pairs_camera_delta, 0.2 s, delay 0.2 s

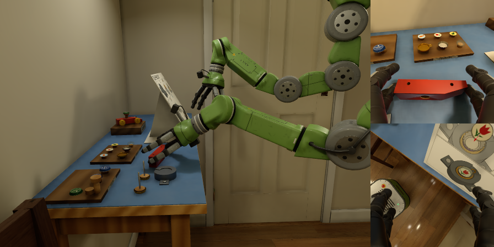R 92 -62 1006, -22 97 6, -60 -18 78, 126, tips 18 -74 147, 18 74 147, -18 74 147, -18 -74 147. L -91 79 773, -82 47 32, 24 -22 94, 108, tips 18 62 147, 18 -62 147, -18 -64 146, -18 64 146. Base. Camera 288, -3 -97 -23

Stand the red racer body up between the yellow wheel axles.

R: position x=+0 y=+0 z=+0 thumb thumb_x=+0 thumb_y=+0 thumb_z=+0 index index_x=+0 index_y=+0 index_z=+0 ring ring_x=+0 ring_y=+0 ring_z=+0 | L: position x=-3 y=-14 z=-2 rotation rx=-3.6 ry=+2.8 rz=-13.7 grip=+1 thumb thumb_x=+0 thumb_y=+0 thumb_z=+0 index index_x=+0 index_y=+0 index_z=+0 middle middle_x=+0 middle_y=+38 middle_z=+1 ring ring_x=+0 ring_y=-37 ring_z=+1 | base forward=+0 left=+0 turn_left=+0.0
